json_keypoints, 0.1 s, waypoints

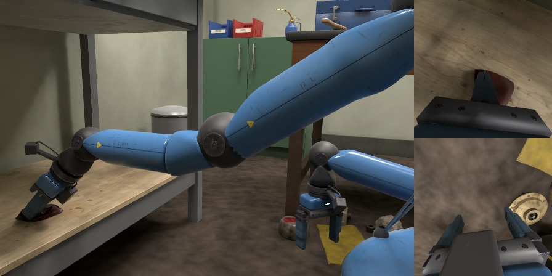R 432 90 157, 0 0 -100, 0 -100 0, 94. L 600 770 266, 32 60 -73, 88 -47 0, 2. Camera -259 666 590, 92 -35 -19, -36 -93 1
{"right": {"points": [431.9, 89.5, 276.7, 431.8, 146.5, 156.7, 431.8, 32.5, 156.7]}, "left": {"points": [560.7, 697.8, 353.8, 609.2, 764.4, 266.0, 590.0, 774.8, 265.9]}}

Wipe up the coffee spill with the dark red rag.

{"right": {"points": [432.2, 89.2, 276.7, 432.1, 146.2, 156.7, 432.2, 32.2, 156.7]}, "left": {"points": [552.8, 704.3, 354.6, 599.2, 771.9, 266.4, 581.4, 781.1, 266.4]}}
